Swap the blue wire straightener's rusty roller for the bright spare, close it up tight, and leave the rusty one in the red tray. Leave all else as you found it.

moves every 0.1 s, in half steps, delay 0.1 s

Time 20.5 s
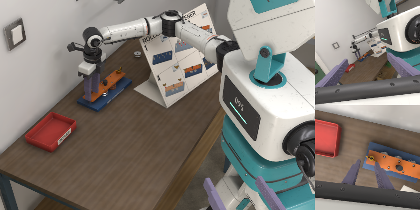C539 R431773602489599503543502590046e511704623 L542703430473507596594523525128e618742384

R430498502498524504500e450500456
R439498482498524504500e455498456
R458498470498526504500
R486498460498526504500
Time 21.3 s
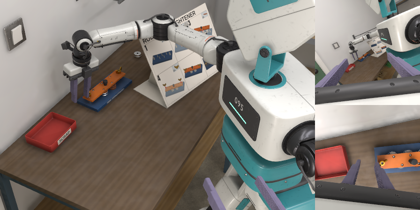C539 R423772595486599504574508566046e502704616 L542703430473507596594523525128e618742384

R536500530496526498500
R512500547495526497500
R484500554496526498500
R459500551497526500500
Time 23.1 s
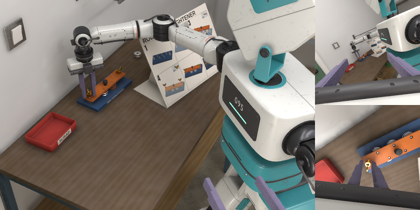C539 R429776604500600500592500540028e503706616 L542703430473507596594523525128e618742384

hold
R500500500500500500472
hold
hold
hold
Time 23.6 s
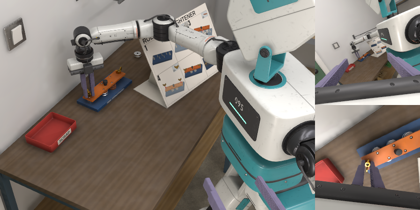C539 R429776605500600500592500540016e503706616 L542703430473507596594523525128e618742384

R499500498500492500500
R499500498500454500500
R499500498498414501500
R499500498498396501500
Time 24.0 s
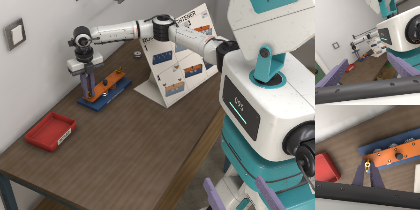C539 R429776605500600500580500560016e503706616 L542703430473507596594523525128e618742384

R499500498500392500500
R499500498500392500500
R499500498498392501500
R498500497498392501500e497496500
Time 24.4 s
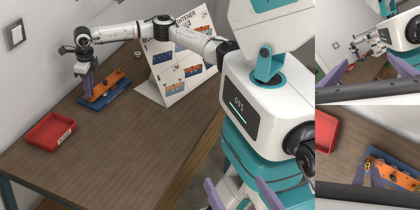C539 R430776605500600500512500599016e503706616 L542703430473507596594523525128e618742384

R498500497500392500500
R498500497500392500500
R498500497497392500500
R498498497497390500500
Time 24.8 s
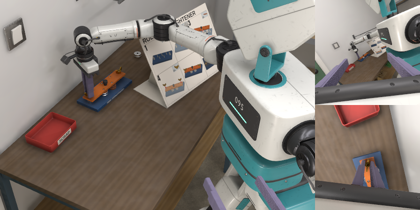C539 R429775605500600500436500577016e503705616 L542703430473507596594523525128e618742384

R499498496500390500500
R499498496500392500500
R499498496497400500500
R499496496497438500500
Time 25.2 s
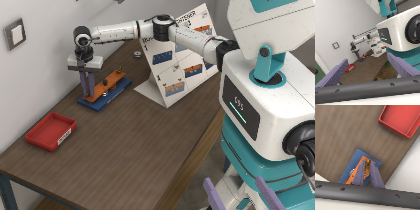C539 R429775605500600501400500507016e503706616 L542703430473507596594523525128e618742384

R499492496500478500500
R499492496500496500500
hold
hold
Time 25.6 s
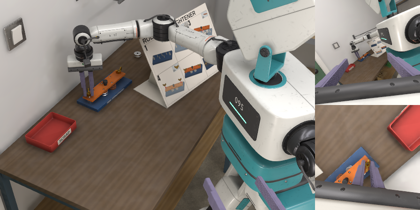C539 R429774604500600500401500488016e503706616 L542703429473507596594523525128e618742384

hold
hold
R501500502
hold
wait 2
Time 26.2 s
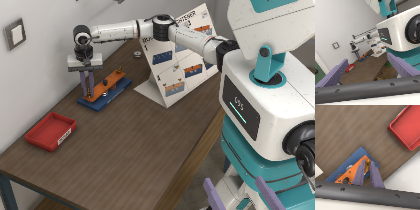C539 R429774605500600500401500488016e503706616 L542703430473507596594523525128e618742384

R503490488500490500500
R508482471500474500500
R513484446500454500500e498490501
R516496426499436498500e493490495
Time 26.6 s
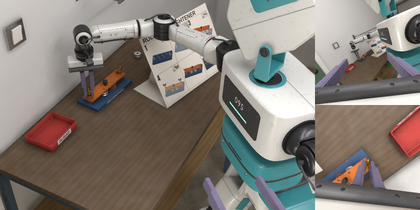C539 R431772598500600500405500469016e504704617 L542703430473507596594523525128e618742384

R515512422499432498500e494500492
R514528430499438498500
R509548457500462500500
R505562481
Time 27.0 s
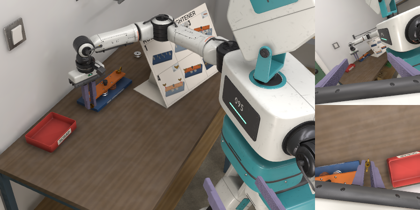C539 R433776585500600500425500433016e502705615 L542703430473507596594523525128e618742384

R502558496
R500542500
R500526500
R500516500
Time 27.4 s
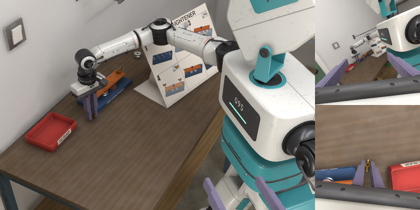C539 R434787584500600500427500432016e501708614 L542703430473507596594523525128e618742384

R500510500
R500506500500500500514
hold
hold
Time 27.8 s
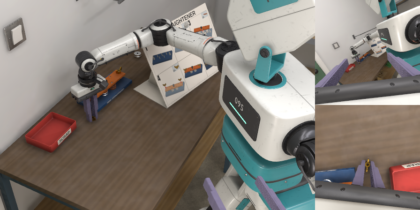C539 R434789584500600500426500432016e501709614 L542703430473507596594523525128e618742384

hold
hold
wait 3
R500478500500500510500
R500456500503500520500
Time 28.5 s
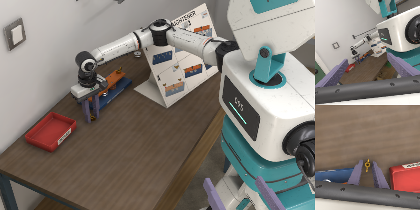C539 R434789584500600500426500432030e501709614 L542703430473507596594523525128e618742384

R500434500505500529500
R500424503506502533500
R504426518508508532500
R510438535507518528503
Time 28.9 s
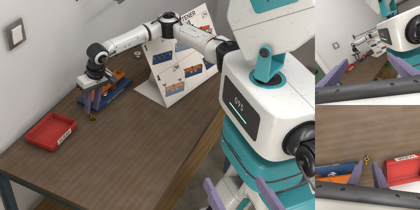C539 R434776584480598504427488432030e510705622 L542703430473507596594523525128e618742384

R521462568508538517500
R532486595507556505500
R535498605504564502500
R536500609504566502500
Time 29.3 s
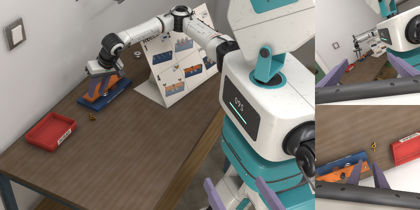C539 R438767598469594517414480453033e520702629 L542703429473507596594523525128e618742384

R537498611506566501500
R537498608506564501504
R539498607506564501500
R539498604506562501500
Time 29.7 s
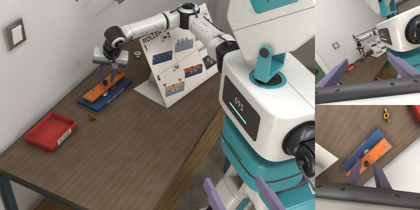C539 R446766621481592533402480499037e527701632 L542703430473507596594523525128e618742384

R536500594506556501500
R529500579506548501500
R523498558506536501500
R514498537504524502500
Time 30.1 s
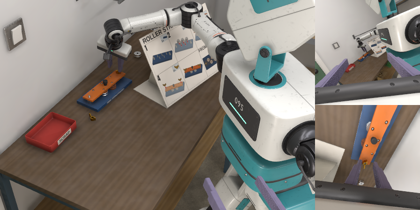C539 R454766642496591541411479539037e529701633 L542703430473507596594523525128e618742384

R508500519503512500500
hold
hold
hold
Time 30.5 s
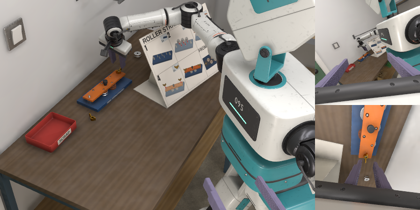C539 R456766647501590543416477549037e529701633 L542703430473507596594523525128e618742384

hold
hold
R499500498
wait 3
R500506500493500501500
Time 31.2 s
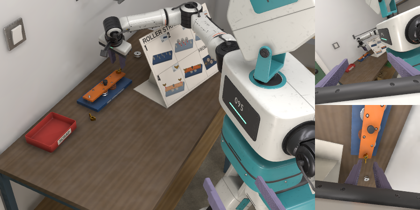C539 R456766647500590543415477548037e529701633 L542703430473507596594523525128e618742384

R500512500484500500497
R501516502476498499500
R500520500472498500500
R500522500468498502500
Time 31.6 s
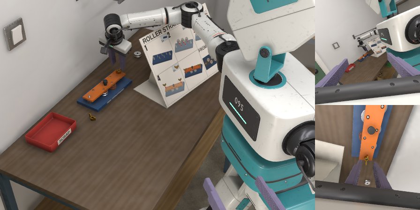C539 R456768647501594533415483550037e530701633 L542703430473507596594523525128e618742384

R500522500467498500495
R500520500469498499500
R499520498473498501497
R500520500481500502500
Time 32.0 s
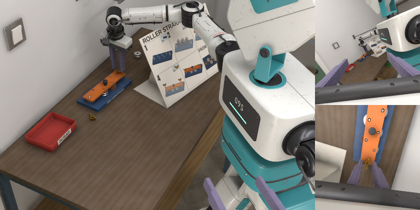C539 R456773647501600510415495552031e530701633 L542703430473507596594523525128e618742384

R498520501490500500500
R500514500
R500506500
hold
